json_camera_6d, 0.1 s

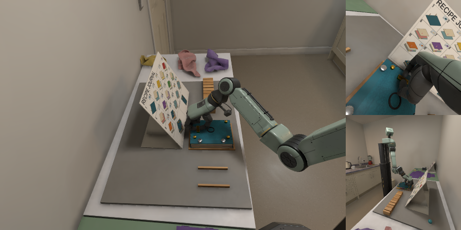R 113 68 1062, 5 73 68, -100 0 7, 3, tips 22 39 128, 25 67 130, 8 55 75, -14 53 67. Base. Camera 817, -8 -74 -67
{"arm": {"position": [0.113, 0.068, 1.062], "rotation": [-0.052, 0.679, -0.732, -0.997, 0.003, 0.073], "gripper": 0.003, "thumb": [0.022, 0.039, 0.128], "index": [0.025, 0.067, 0.130], "middle": [0.008, 0.055, 0.075], "ring": [-0.014, 0.053, 0.067]}, "base": [0.000, 0.000, 0.000]}

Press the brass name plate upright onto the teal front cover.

{"arm": {"position": [0.114, 0.067, 1.061], "rotation": [-0.049, 0.674, -0.737, -0.997, 0.008, 0.075], "gripper": 0.000, "thumb": [0.023, 0.046, 0.126], "index": [0.026, 0.061, 0.128], "middle": [0.008, 0.054, 0.075], "ring": [-0.014, 0.052, 0.067]}, "base": [0.000, 0.000, 0.000]}
